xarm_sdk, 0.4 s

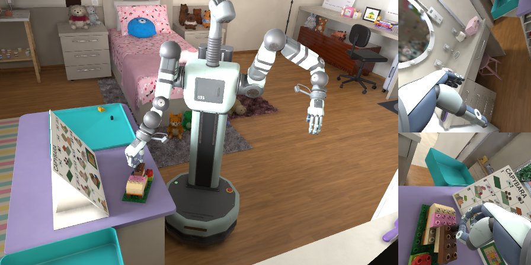R 572 -238 896, 0 -1 -100, 80 -60 1, 0, tips 14 34 90, 18 41 91, 5 38 53, -8 35 47. L 325 460 1040, 0 0 -100, -100 0 0, 81, tips 13 10 103, 18 -89 104, 3 -90 105, -11 -90 102. Base. Camera 1516 100 1688, -84 -8 -53, -14 99 6
right.set_servo_cartesian([572.0, -237.9, 895.8, 179.6, 0.3, 53.0])
right.set_gripper_position(0)
right.move_thumb(14.4, 34.0, 90.2)
right.move_index(18.0, 41.0, 91.0)
right.move_middle(5.4, 37.5, 53.2)
right.move_ring(-8.2, 35.2, 47.4)
left.set_servo_cartesian([324.5, 459.7, 1040.4, 179.8, -0.1, -90.0])
left.set_gripper_position(850)
left.move_thumb(12.6, 10.3, 103.3)
left.move_index(17.7, -89.0, 104.3)
left.move_middle(3.3, -89.5, 105.3)
left.move_ring(-10.6, -90.1, 102.1)
base.move(0.0, 0.0, 0.0)

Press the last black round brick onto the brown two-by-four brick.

right.set_servo_cartesian([571.0, -237.4, 903.8, 179.6, 0.3, 53.0])
right.set_gripper_position(5)
right.move_thumb(15.4, 40.2, 87.1)
right.move_index(17.2, 35.8, 88.0)
right.move_middle(5.5, 37.4, 53.4)
right.move_ring(-8.2, 35.7, 46.8)
left.set_servo_cartesian([323.6, 459.9, 1040.5, 179.9, -0.1, -90.0])
